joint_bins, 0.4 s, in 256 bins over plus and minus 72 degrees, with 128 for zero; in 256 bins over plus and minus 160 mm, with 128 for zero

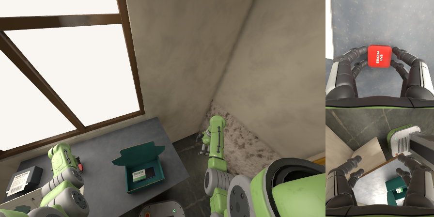R joints 26 -16 65 51 62 -140 -136, 425 -330 145, -9 20 -98, -96 23 14, 82, tips 18 -49 147, 18 49 147, -18 49 146, -18 -49 146. L joints 42 33 9 33 18 -87 -165, 449 571 18, -7 12 -99, 87 49 0, 56, tips 18 36 147, 18 -36 147, -18 -36 147, -18 34 147. Torso joints 818. Base. Camera 113 -11 888, 70 -10 -71, -14 -99 0

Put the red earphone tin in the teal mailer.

128 128 128 128 128 128 128 167 128 128 128 128 128 128 128 128 128 128 128 128 128 121 136 134 132 119 131 73 128 114 126 128 147 124 128 145 124 128 112 123 128 128 128 128
